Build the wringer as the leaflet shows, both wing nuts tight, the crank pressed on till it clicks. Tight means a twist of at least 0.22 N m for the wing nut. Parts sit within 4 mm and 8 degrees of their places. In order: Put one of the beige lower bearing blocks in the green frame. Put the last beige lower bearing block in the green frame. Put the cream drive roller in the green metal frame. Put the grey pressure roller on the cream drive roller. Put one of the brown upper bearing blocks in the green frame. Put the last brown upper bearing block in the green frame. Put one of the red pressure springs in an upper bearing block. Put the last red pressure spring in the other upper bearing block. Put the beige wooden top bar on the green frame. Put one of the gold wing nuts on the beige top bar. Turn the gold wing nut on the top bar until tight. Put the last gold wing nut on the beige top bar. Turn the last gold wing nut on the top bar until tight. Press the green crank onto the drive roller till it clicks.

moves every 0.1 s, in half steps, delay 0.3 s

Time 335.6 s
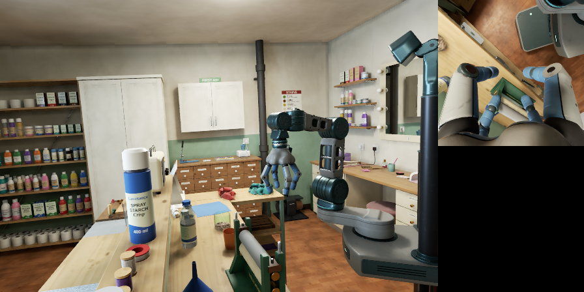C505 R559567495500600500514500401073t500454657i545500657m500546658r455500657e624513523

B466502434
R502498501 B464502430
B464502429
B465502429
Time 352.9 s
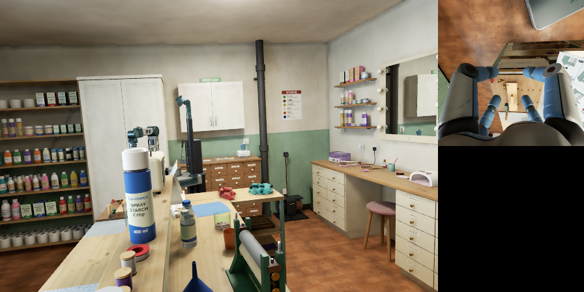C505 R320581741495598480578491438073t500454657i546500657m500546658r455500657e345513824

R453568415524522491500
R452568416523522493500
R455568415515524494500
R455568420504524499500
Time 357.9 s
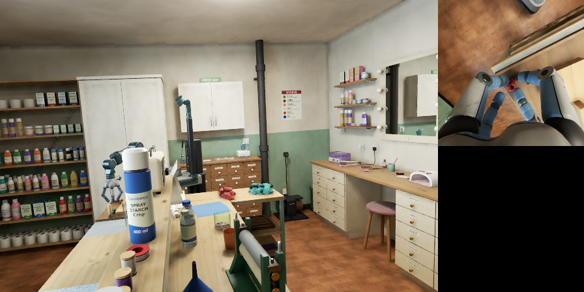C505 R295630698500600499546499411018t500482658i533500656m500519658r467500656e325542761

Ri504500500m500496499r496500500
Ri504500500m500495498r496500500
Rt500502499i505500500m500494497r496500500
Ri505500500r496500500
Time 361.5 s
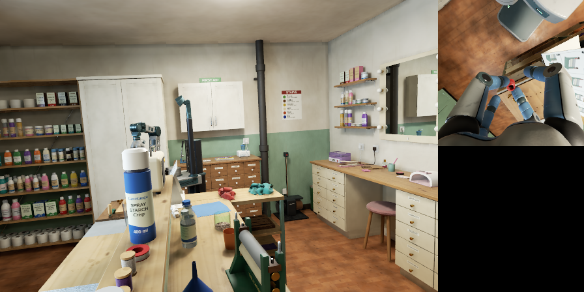C505 R329566758500600500544500410013t500483657i547500657m500515658r453500658e348514827

B470501480
R499500502 B465501477
B459501475
B454501473
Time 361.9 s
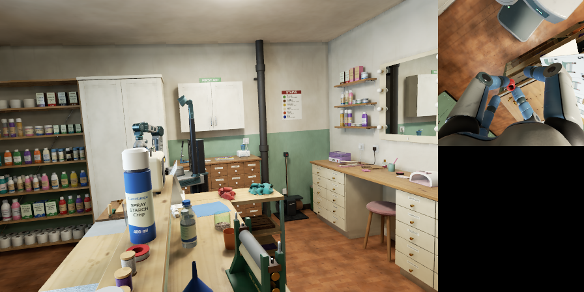C505 R333566765500600500541500409013t500483657i547500657m500515658r453500658e355514833

B450502468
B446502466
B442502465
B439502463
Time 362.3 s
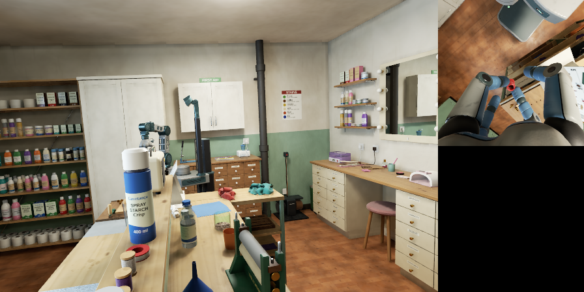C505 R342567779500600500534500406013t500483657i547500657m500515658r453500658e369514845

B435502460
R499500502500502500500 B433503459
B431503457
R500500500 B429503456
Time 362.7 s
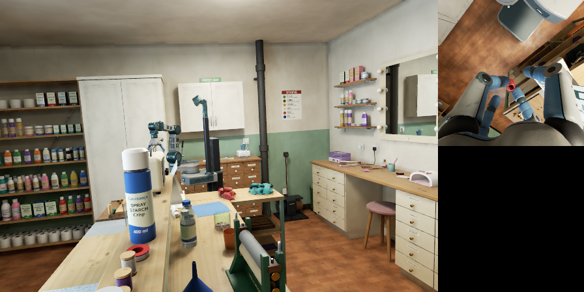C505 R358566798500600500524500403013t500483657i547500657m500515658r453500658e392514861

B427503456
B427503455
B426503455
B426503455
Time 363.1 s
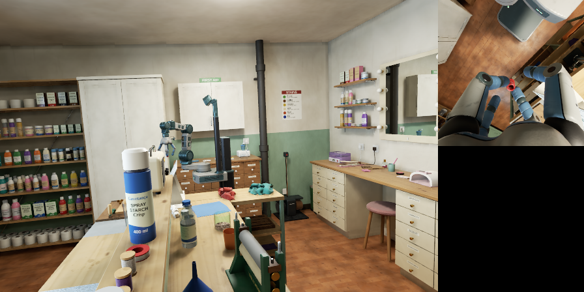C505 R378567819500600500510500400013t500483657i547500657m500515658r453500658e421514876

B427503455
B428503455
R498500499 B430503456
B432503458
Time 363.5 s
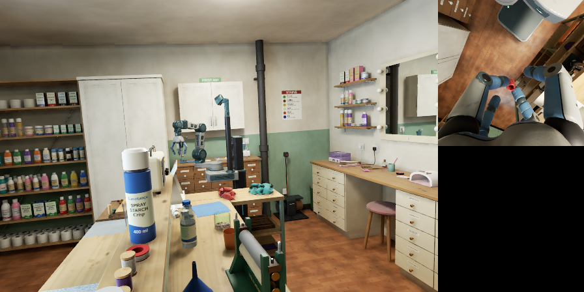C505 R404567837500600500496500400013t500483657i547500657m500515658r453500658e454514888

B434503460
B436503461
B440503464
B444502467
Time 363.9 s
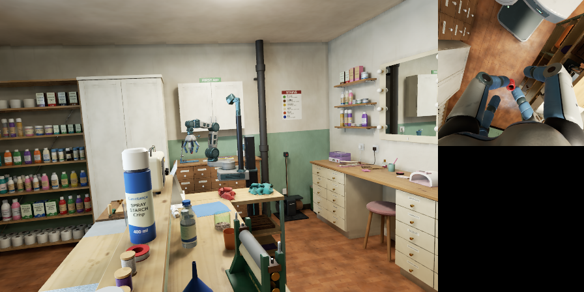C505 R430566851500600500482500402013t500483657i547500657m500515658r453500658e486514895

B448502470
B452502471
B456502473
R498500499 B461502477
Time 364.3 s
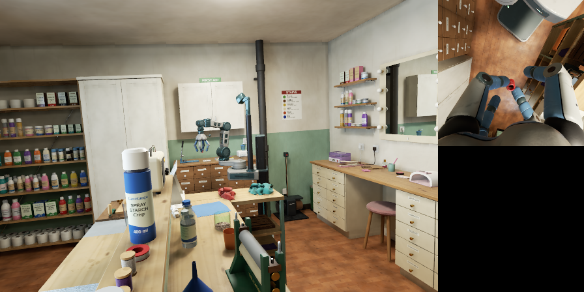C505 R455566861500600500471500404013t500483657i547500657m500515658r453500658e515514898

B467501481
B472501485
B477501488
R500500500 B483501491
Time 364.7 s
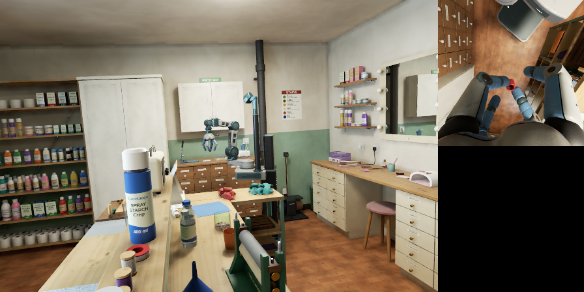C505 R473566866500600500463500407013t500483657i547500657m500515658r453500658e537514898

B489501495
hold
R498500499
hold
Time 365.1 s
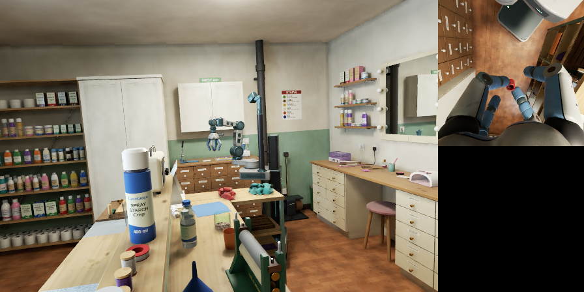C505 R483566867500600500459500409013t500483657i547500657m500515658r453500658e548514896

hold
hold
B500500500
B497500499
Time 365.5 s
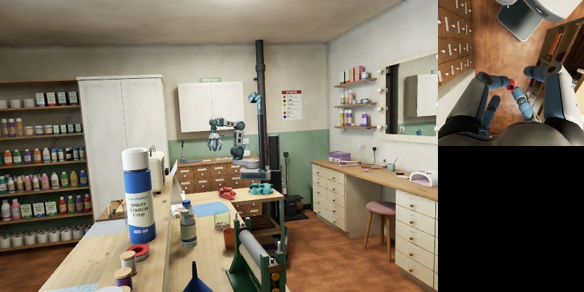C505 R483566867500600500459500409013t500483657i547500657m500515658r453500658e549514896

B494500495
B490500492
B486500489
B482500486
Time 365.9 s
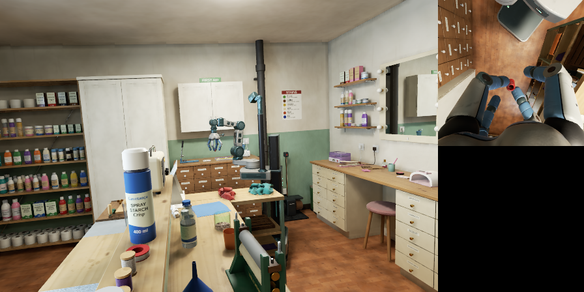C505 R484567867500600500459500409013t500483657i547500657m500515658r453500658e549514896

B479500483
B475500481
B471500477
B468501474
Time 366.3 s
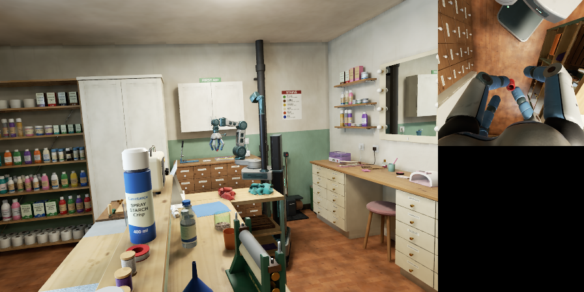C505 R490566870500600500455500411013t500483657i547500657m500515658r453500658e556514896

B465501469
R499500502 B461501467
B458501464
B455501460
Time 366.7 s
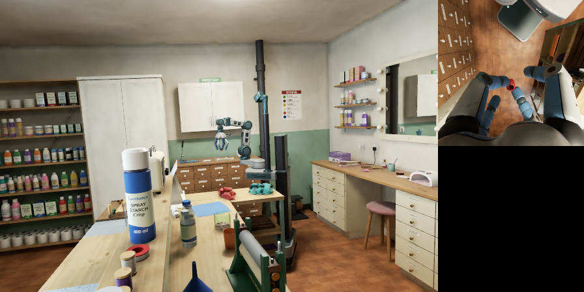C505 R502566873500600500449500414013t500483657i547500657m500515658r453500658e570514894

B452502457
B448502454
B446502452
B443502450
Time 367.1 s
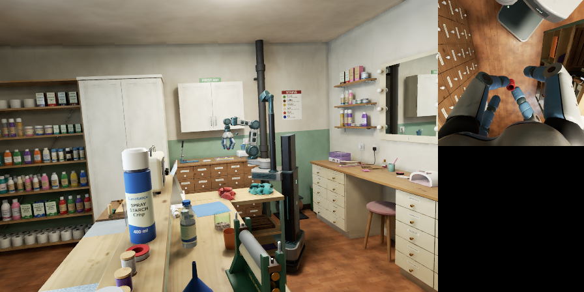C505 R520566877500600500439500420013t500483657i547500657m500515658r453500658e590513890

R500500500 B441503446
B439503444
B437503443
R500500500 B434503442
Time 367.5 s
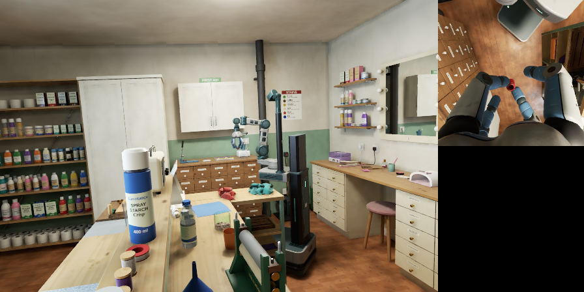C505 R544566878500600500428500430013t500483657i547500657m500515658r453500658e615513882

B432504439
B431504437
B430504437
B428504437
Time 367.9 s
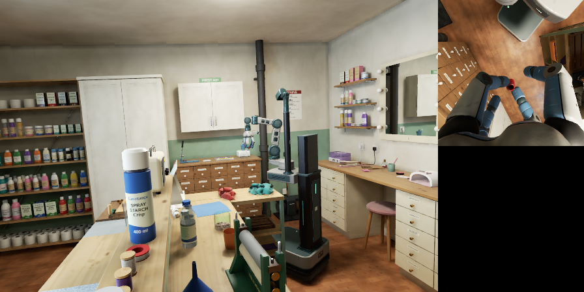C505 R572566876500600500417500444013t500483657i547500657m500515658r453500658e643514867

B427505435
B426505434
B426505434
B425505434
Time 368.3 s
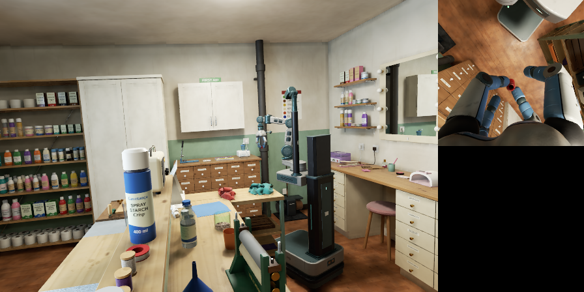C505 R603566868500600500408500461013t500483657i547500657m500515658r453500658e671514845

B425505433
B424505434
B424505434
B425505434
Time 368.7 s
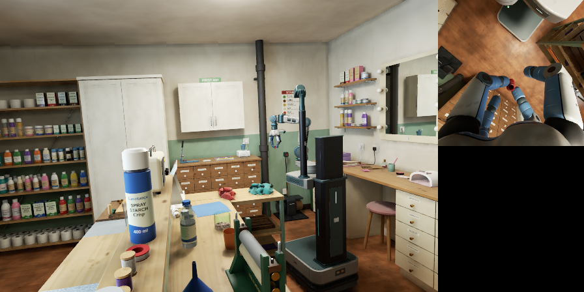C505 R634566853500600500402500481013t500483657i547500657m500515658r453500658e695514816

B426505434
B426505435
B427505436
B428505437
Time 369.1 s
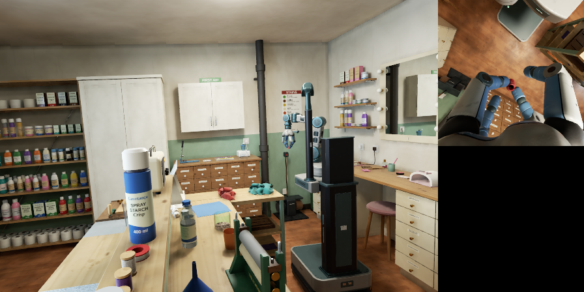C505 R660566831500600500400500501013t500483657i547500657m500515658r453500658e713514783

B429505439
B431505441
B433504443
B434504445
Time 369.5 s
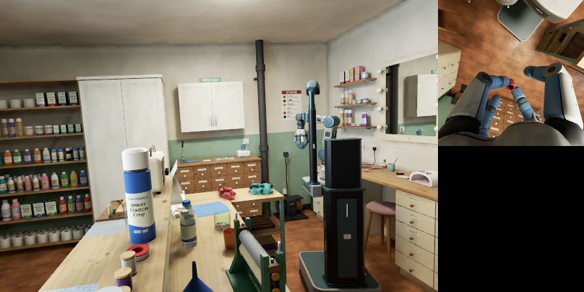C505 R682566806500600500402500522013t500483657i547500657m500515658r453500658e723514748

B436504447
B438503448
B440503452
B443503452
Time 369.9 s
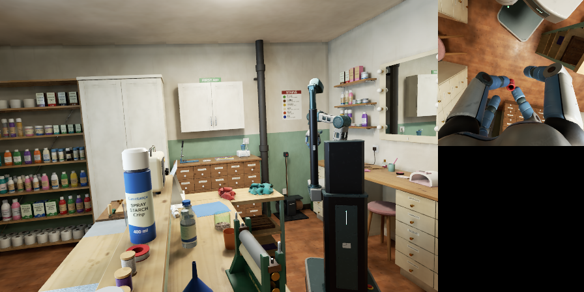C505 R696566778500600500408500539013t500483657i547500657m500515658r453500658e726514714

B446503454
B448502458
B451502461
B454502462
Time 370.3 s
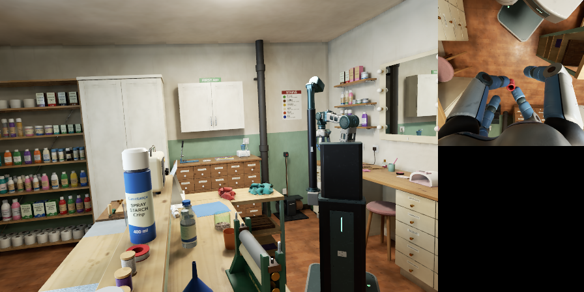C505 R704566752500600500416500554013t500483657i547500657m500515658r453500658e723514684

B457501465
R499500502 B461501469
B464501471
B467501473
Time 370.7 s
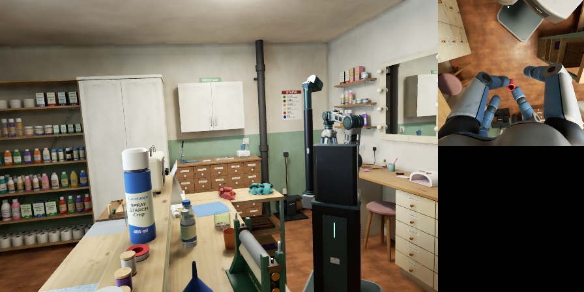C505 R708566730500600500424500565013t500483657i547500657m500515658r453500658e717514659

B471500477
B474500480
B478500482
R500500500 B481500484
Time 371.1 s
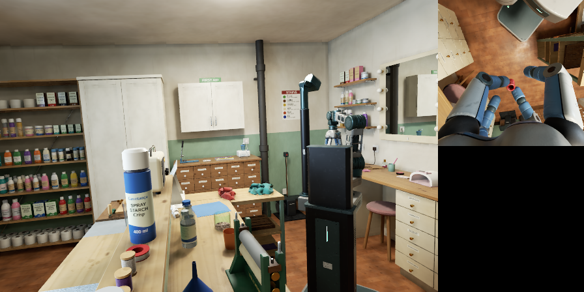C505 R708566713500600500431500572013t500483657i547500657m500515658r453500658e711514642

B485500487
B489500490
B493500492
hold
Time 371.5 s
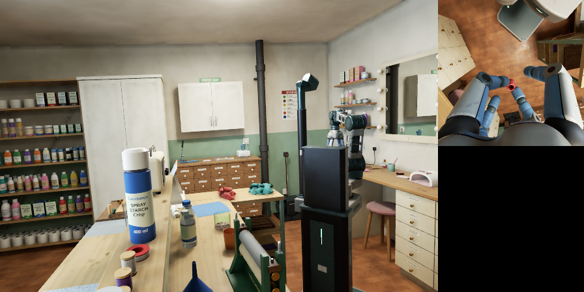C505 R707566703500600500435500576013t500483657i547500657m500515658r453500658e706514632

hold
hold
hold
hold
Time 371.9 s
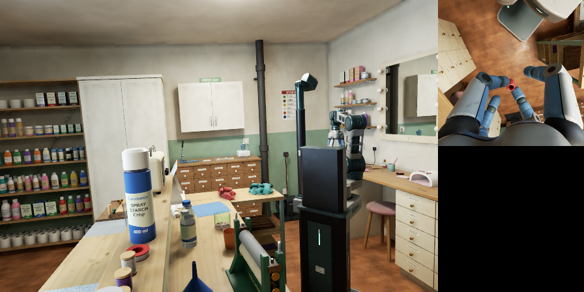C505 R707566700500600500437500577013t500483657i547500657m500515658r453500658e704514629

hold
hold
B499500502
B497500508
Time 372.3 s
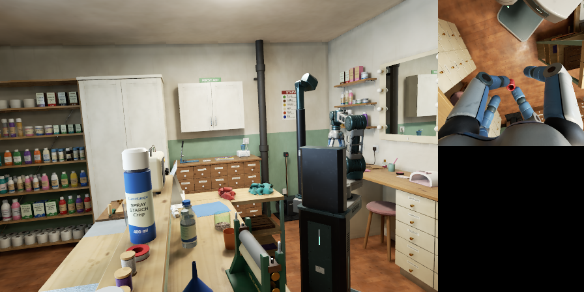C505 R707566700500600500437500578013t500483657i547500657m500515658r453500658e704514629

B494500515
B491500522
B487500529
R498500499 B485499536
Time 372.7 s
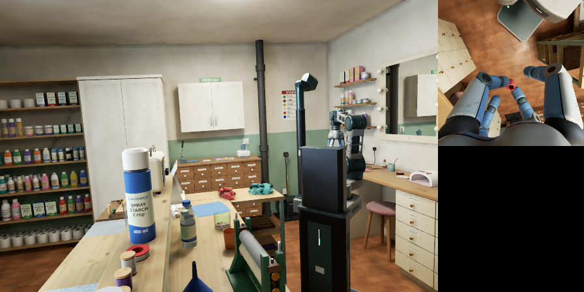C505 R706566700500600500437500577013t500483657i547500657m500515658r453500658e703514629

B482499542
B480499546
B477499551
B474499557
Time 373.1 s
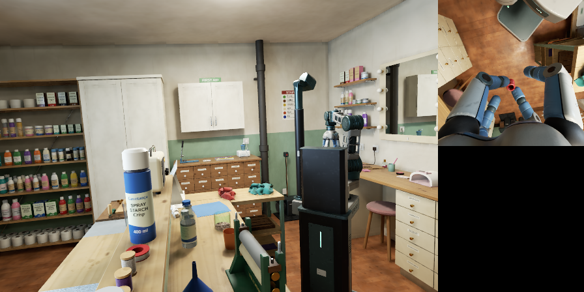C505 R695566699500600500431500572013t500483657i547500657m500515658r453500658e698514628

B472498563
R498498499 B471498568
B469498572
R500500500 B467497574
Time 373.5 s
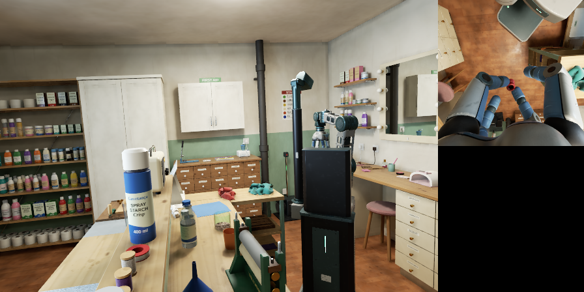C505 R674567696500600500421500561013t500483657i547500657m500515658r453500658e688514626

B465497578
B464497579
B463497581
B462496584
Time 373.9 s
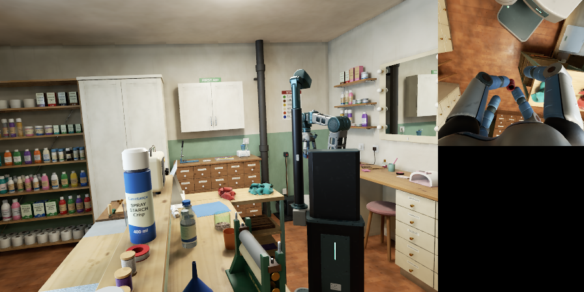C505 R646566687500600500410500543013t500483657i547500657m500515658r453500658e674513621

B462496584
B462496583
B461496582
B461496582
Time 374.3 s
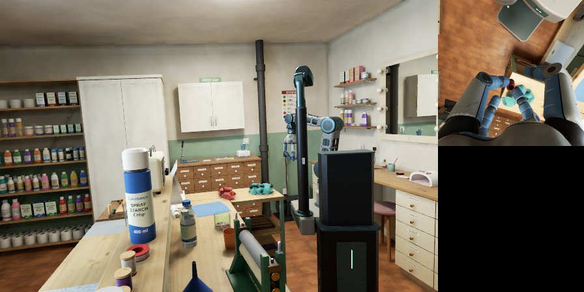C505 R617566668500600500402500519013t500483657i547500657m500515658r453500658e660513611

B462497581
B463497579
B464497579
B465497577
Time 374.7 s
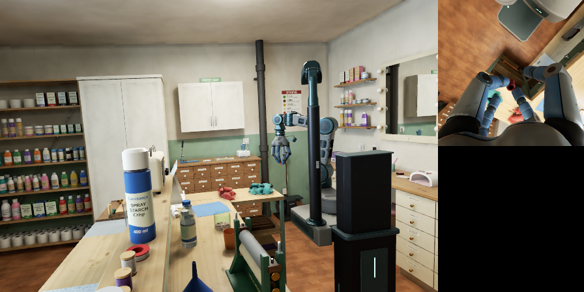C505 R592566641500600500400500494013t500483657i547500657m500515658r453500658e648513597

B466497574
B468497570
B470497566
B471497561
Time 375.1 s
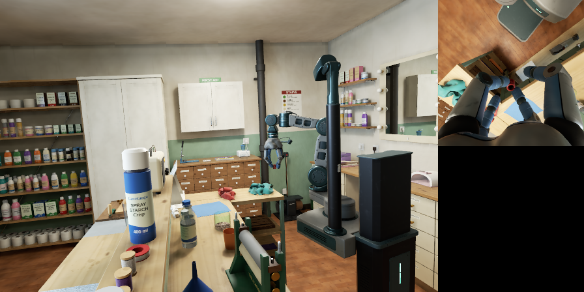C505 R575566610500600500405500470013t500483657i547500657m500515658r453500658e641513582

B473497556
B476498551
B479498545
B481498541
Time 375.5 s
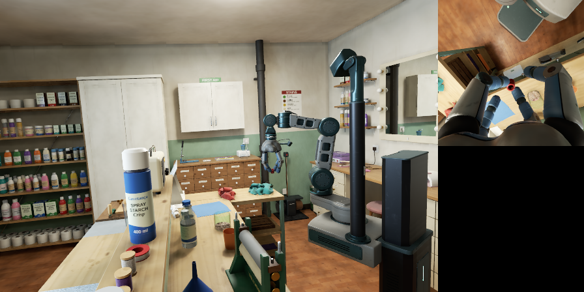C505 R567566582500600500413500450013t500483657i547500657m500515658r453500658e637513568

B483498536
B486498529
R501500503 B489499523
B492499517
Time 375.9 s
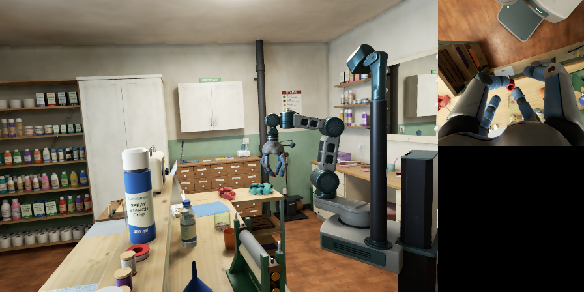C505 R566566561500600500422500438013t500483657i547500657m500515658r453500658e637513557

R501500503 B495499512
R499500502 B498499507
hold
hold
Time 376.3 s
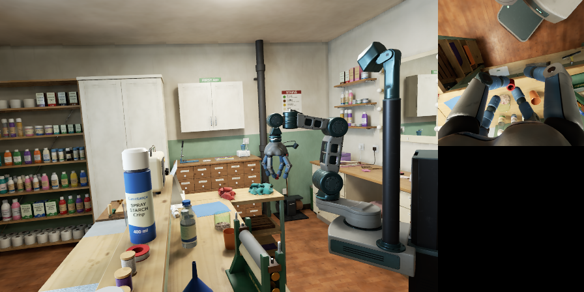C505 R566566550500600500426500432013t500483657i547500657m500515658r453500658e638514552

hold
R491500495500498500500 B500500500
R479502489500494500500
R459504478500490500500
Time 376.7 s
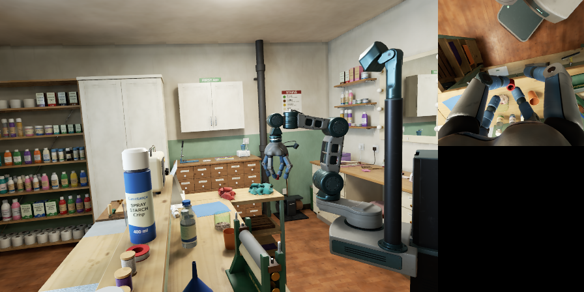C505 R566566550500600500427500432013t500483657i547500657m500515658r453500658e638514551

R442504466500484500500
R425504452500480500500
R417506440500478500500
R415508434500476500500
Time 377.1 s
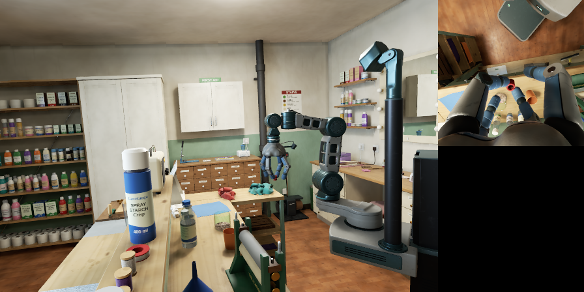C505 R562567547500600500430500429013t500483657i547500657m500515658r453500658e633513550

R418508430499474502500
R424506424499474502500
R430506420499472502500
R443508413500470500500
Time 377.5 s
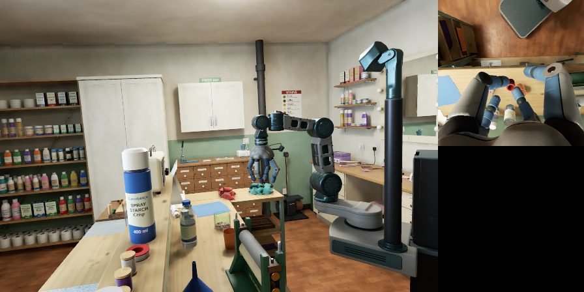C505 R545568535501600500442500419013t500483657i547500657m500515658r453500658e615513545

R455508407500470500500
R465508402500468500500
R470508399500466500500e455512441
R471508398500464500500e456514435
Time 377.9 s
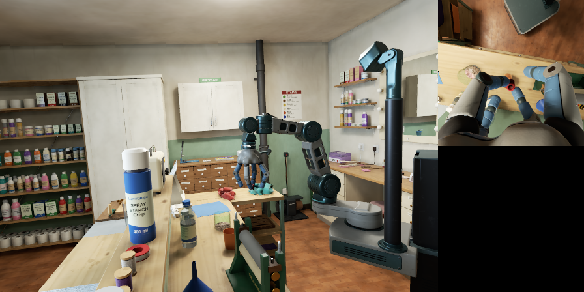C505 R530569519501600500460501408013t500483657i547500657m500515658r453500658e599516536

R471508398500464500500e453520432
R471510398500462500500e450528428
R472512400500462500500e451530427
R478510408501464498500
